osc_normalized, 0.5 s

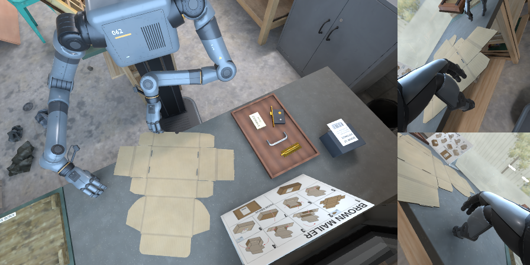R 507 -405 823, 24 16 -96, 79 54 29, 48, tips 23 20 123, 27 85 125, 6 85 125, -16 85 121. L 304 -66 847, 5 11 -99, -91 42 0, 61, tips 17 -8 124, 27 -85 125, 6 -85 125, -16 -86 121. Base. Camera 770 67 1690, -38 5 -92, 30 95 -7

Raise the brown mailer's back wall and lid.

[0.000, 0.000, 0.000, 0.000, 0.000, 0.000, -0.64, -0.043, -0.067, -0.021, 0.000, 0.000, 0.000, 0.000, 0.000, 0.000, 0.000, 0.000, 0.000, 0.014, -0.007, -0.002, 0.000, 0.000, 0.000, -0.26, 0.000, 0.000, 0.000, 0.000, 0.000, 0.000, 0.000, 0.000, 0.000, 0.000, 0.000, 0.000, 0.000, 0.000, 0.001]
